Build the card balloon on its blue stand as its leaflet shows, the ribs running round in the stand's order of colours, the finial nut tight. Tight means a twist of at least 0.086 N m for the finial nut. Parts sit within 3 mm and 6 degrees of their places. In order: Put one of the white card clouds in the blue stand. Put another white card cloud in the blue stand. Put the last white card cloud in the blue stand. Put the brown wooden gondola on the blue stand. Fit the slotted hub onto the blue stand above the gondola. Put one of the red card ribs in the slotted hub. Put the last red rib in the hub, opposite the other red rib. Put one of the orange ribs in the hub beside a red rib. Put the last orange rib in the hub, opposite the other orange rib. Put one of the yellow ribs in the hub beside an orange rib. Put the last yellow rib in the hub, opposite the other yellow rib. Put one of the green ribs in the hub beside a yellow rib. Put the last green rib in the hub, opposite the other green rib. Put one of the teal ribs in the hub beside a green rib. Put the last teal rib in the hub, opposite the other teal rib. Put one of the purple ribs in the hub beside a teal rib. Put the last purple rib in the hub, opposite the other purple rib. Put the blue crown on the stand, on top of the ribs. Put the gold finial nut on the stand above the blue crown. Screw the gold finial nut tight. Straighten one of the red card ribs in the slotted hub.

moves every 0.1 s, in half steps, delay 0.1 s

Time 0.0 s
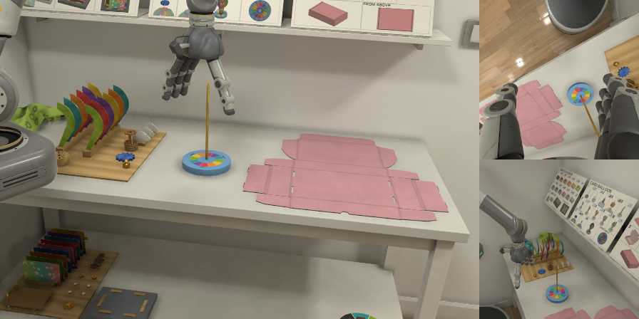C524 R482598555500600500423500563152t500408676i530590678m500590678r470590678e409487504

hold
B500500498
B500500491
B501500481
B502500472
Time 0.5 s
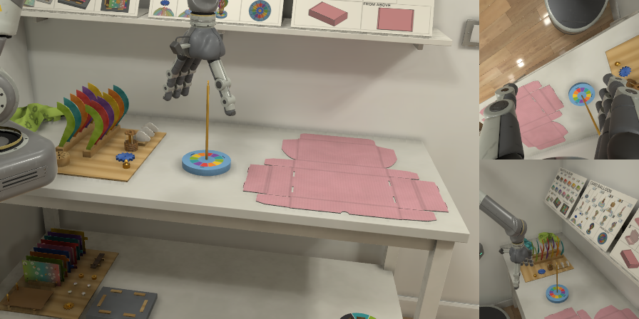C524 R483598553500600500424500565152t500408676i530590678m500590678r470590678e409487503

R502500499 B502500464
B502500456
R501500497 B502500449
B502500442
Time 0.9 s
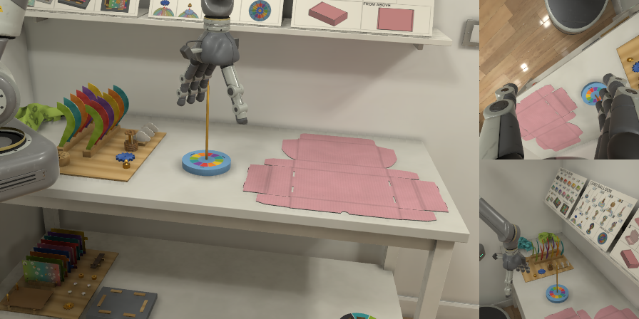C524 R493598539500600500432500573152t500408676i530590678m500590678r470590678e413487500

R502500499 B503500436
B504500431
B504500427
R499500498 B503500423
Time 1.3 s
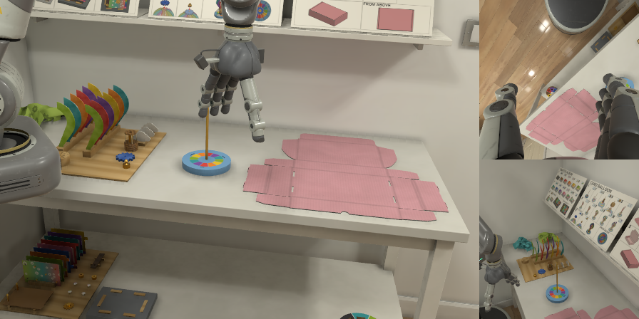C524 R505598515500600500448500586152t500408676i530590678m500590678r470590678e418487492

B503500421
B504500420
B504500420
B504500421
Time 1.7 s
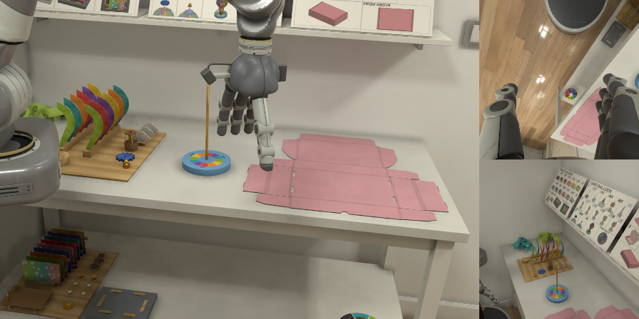C524 R512598482500600500471500596152t500408676i530590678m500590678r470590678e422487482

B504500422
B504500425
B503500430
B503500435
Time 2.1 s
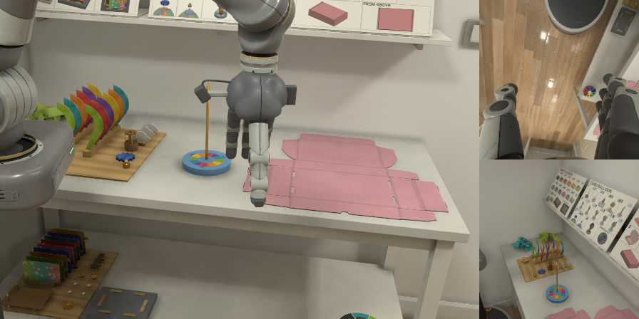C524 R511598451500600500494500600152t500408676i530590678m500590678r470590678e424487471

B503500440
B503500447
R501500502 B502500454
B502500462
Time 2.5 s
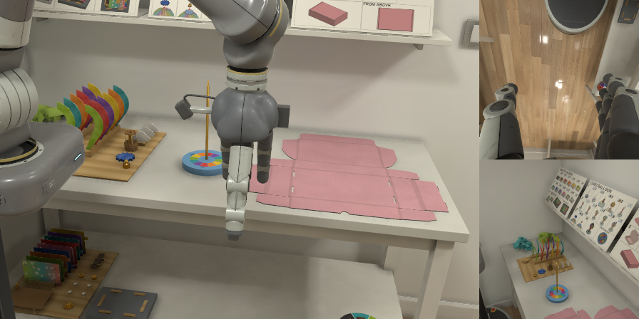C524 R506598428500600500511500599152t500408676i530590678m500590678r470590678e424487462

B501500471
R501500502 B501500480
B501500488
R501500502 B503500498
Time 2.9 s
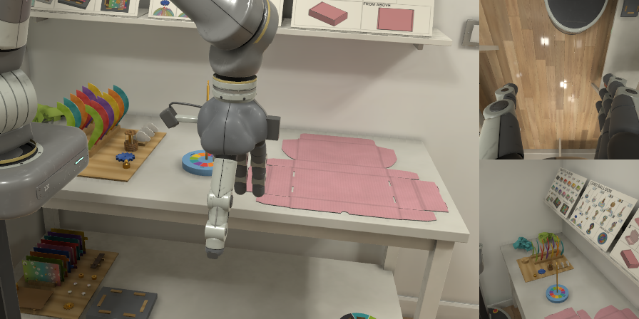C524 R502598417500600500519500598152t500408676i530590678m500590678r470590678e423487458

B513500510
B529500522
B542501531
R508504502 B547501536
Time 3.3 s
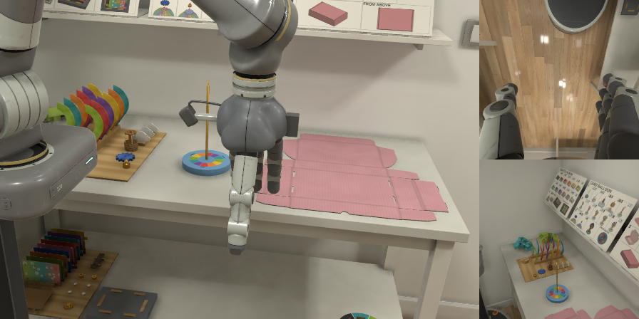C524 R513598421501600500515500599152t500408676i530590678m500590678r470590678e429487458

B545501533
B537501527
B522500517
R496498498 B507500507
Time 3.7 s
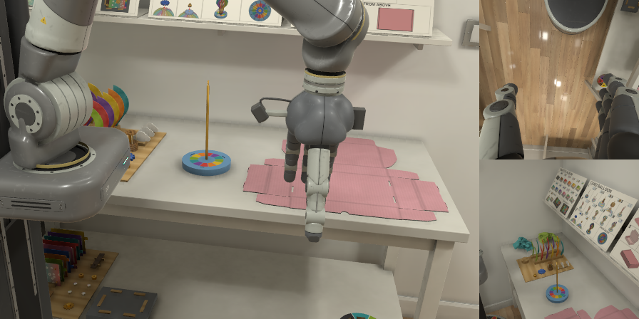C524 R536599432500600500506500600152t500408676i530590678m500590678r470590678e450487461

B501500507
B501500515
R503502501 B502500526
R502502503 B502500535
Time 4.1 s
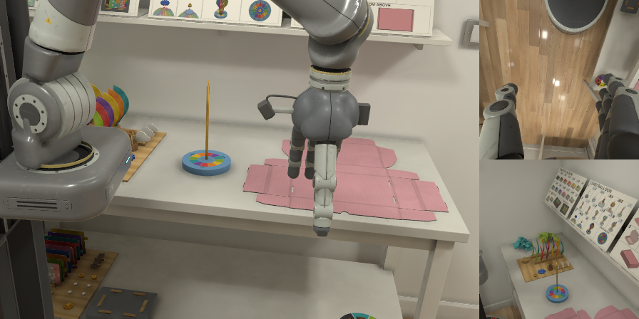C524 R538598436500600500503500600152t500408676i530590678m500590678r470590678e452487462

B503500542
B504500549
B504500556
R501500502 B505500563
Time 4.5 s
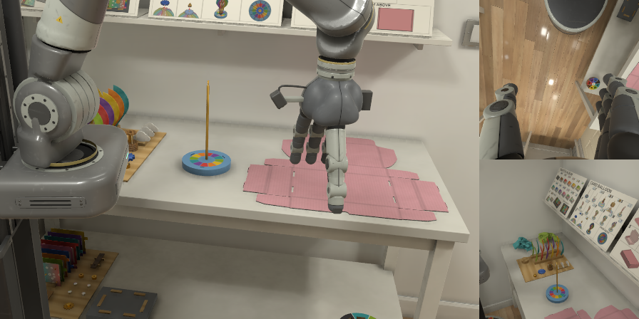C524 R543598455500600500489500599152t500408676i530590678m500590678r470590678e455487468

B505500568
B506501572
B506501576
B506501578
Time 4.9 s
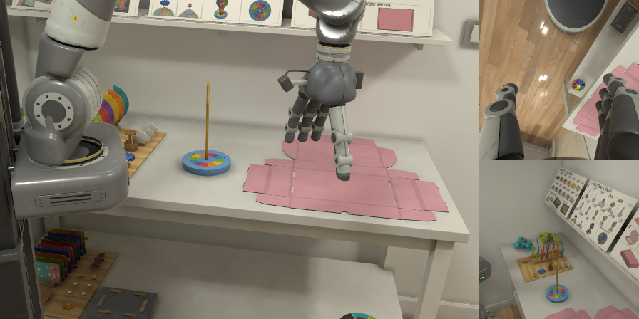C524 R546598484500600500468500595152t500408676i530590678m500590678r470590678e457487478

B506501579
B507501580
B507501580
R498500501 B506501578
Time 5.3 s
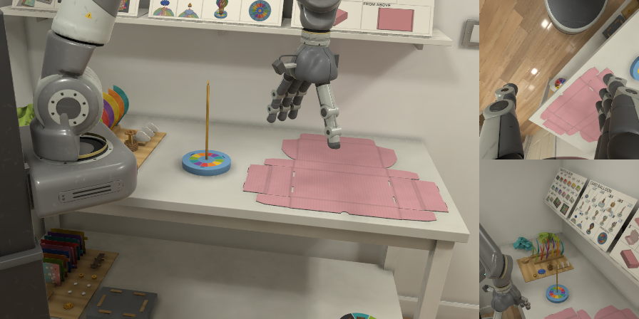C524 R542598519500600500446500584152t500408676i530590678m500590678r470590678e457487490

B506501575
B506501572
B505501567
R502500499 B504501562
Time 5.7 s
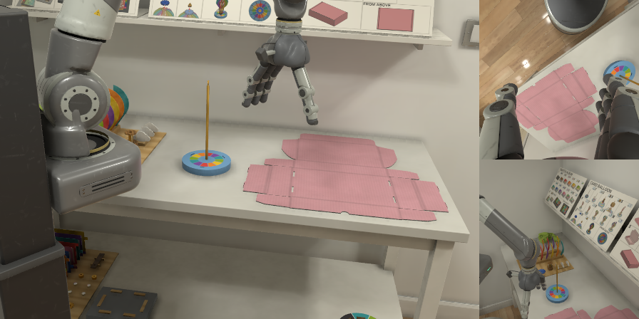C524 R530598549500600500428500569152t500408676i530590678m500590678r470590678e454487502

B504501556
B504501550
B503500542
B503500534
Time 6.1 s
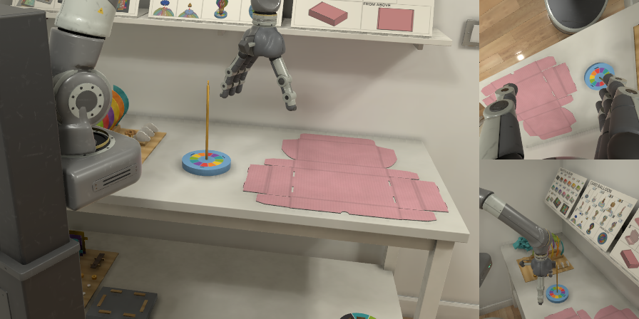C524 R518598568500600500417500556152t500408676i530590678m500590678r470590678e450487510

B502500526
R502500499 B501500517
R502500496 B500500508
hold
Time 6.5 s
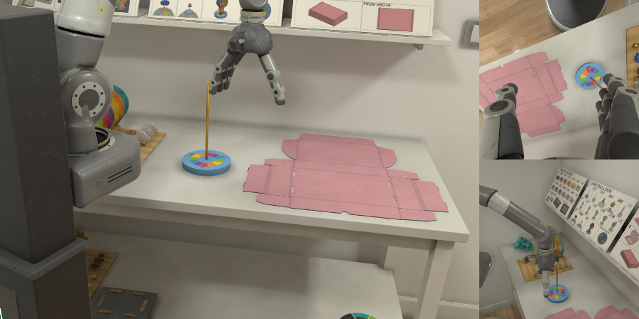C524 R512598576500600500414500551152t500408676i530590678m500590678r470590678e448487513

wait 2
Ri500501500r500501500
Ri500508497r500508497
Ri500517491r500517491
Ri500528483r500528483
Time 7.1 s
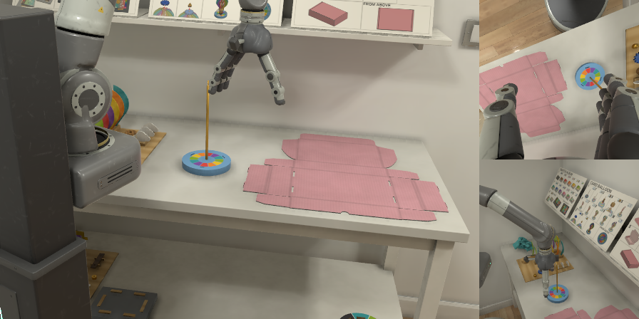C524 R512598575500600500414500550152t500408676i530593678m500590678r470593678e447487513

hold
Ri500517487r500517487
Ri500509493r500509493
hold
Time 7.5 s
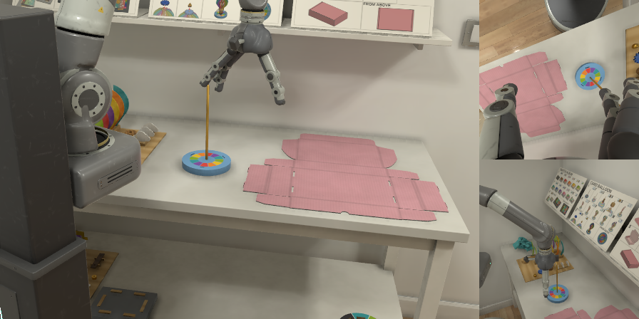C524 R512598575500600500414500550152t500407676i530619661m500590678r470619661e447487513

hold
R482500509499504503500t500506500m500494500
R460500518500510507500t500512500m500488500
R434504534501518509500t500511500m500489500
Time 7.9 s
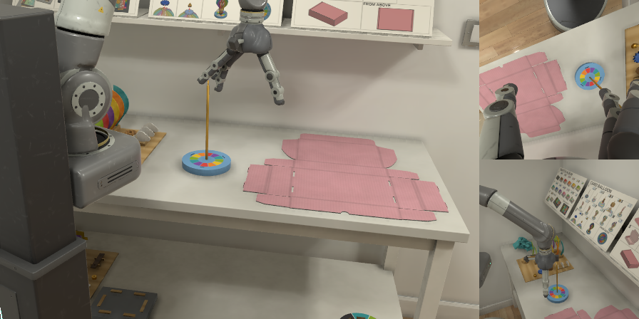C524 R510598576499600500414499552152t500409676i530625657m500589678r470625657e447487513

R416512546499524510500t500510499m500490499
R405528560496530512500t500508499m500490499
R404542572493536511500t500507500m500489500
R407550577491538513500t500507500m500488500
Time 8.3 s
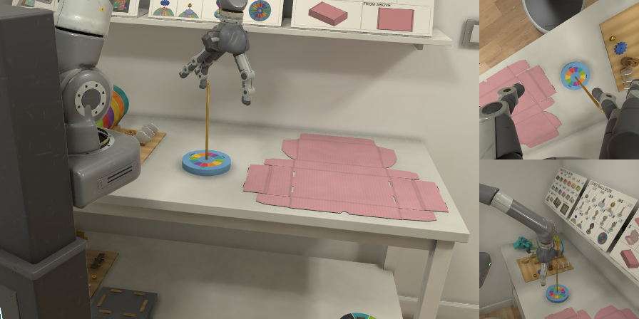C524 R493601586492600500425494566128t500422676i530625657m500573678r470625657e445487517

R409554576492538514500t500507500m500488500
R411556577494540513500t500507500m500488500
R414558578494540513500t500508500m500488500
R414560578496540517500t500508499m500488500
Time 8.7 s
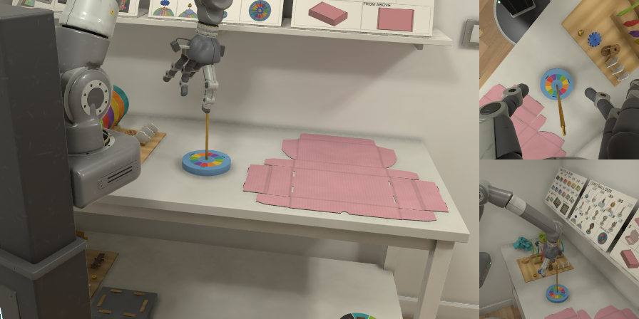C524 R472613603482598497450494586106t500430676i530625657m500559678r470625657e447493530

R419564577499540517500t500509500m500488500
R423568577500540519500t500509500m500488500
R426572577501542521500t500510500m500488500
R431574574504540521500t500510500m500488500
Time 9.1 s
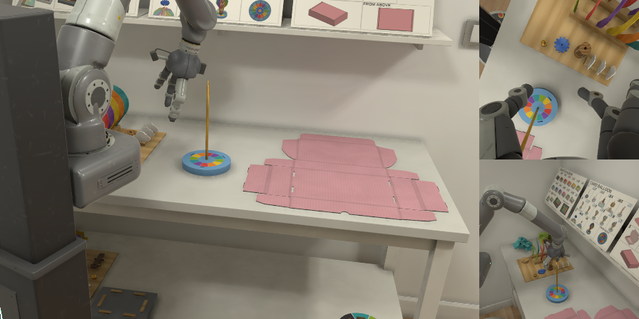C524 R453627620469595500479493598083t500439676i530625657m500545678r470625657e449502545

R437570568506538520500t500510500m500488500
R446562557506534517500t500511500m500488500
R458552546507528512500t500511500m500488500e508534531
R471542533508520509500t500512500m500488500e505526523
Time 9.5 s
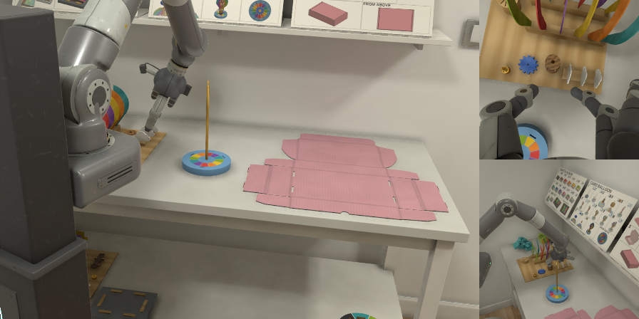C524 R438643635457590511509492599057t500450676i530625657m500531678r470625657e452513557

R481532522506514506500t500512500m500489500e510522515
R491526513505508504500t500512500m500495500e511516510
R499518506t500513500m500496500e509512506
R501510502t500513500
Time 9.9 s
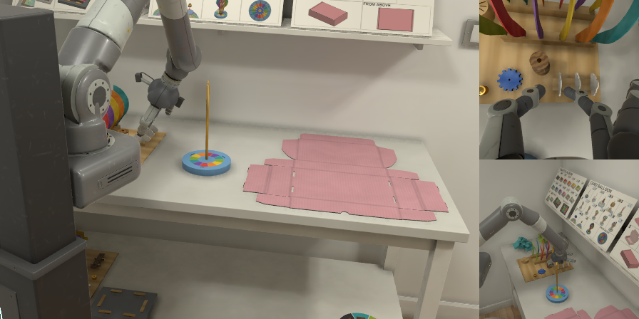C524 R433651641454587518520490597032t500463676i530625657m500518678r470625657e453518562

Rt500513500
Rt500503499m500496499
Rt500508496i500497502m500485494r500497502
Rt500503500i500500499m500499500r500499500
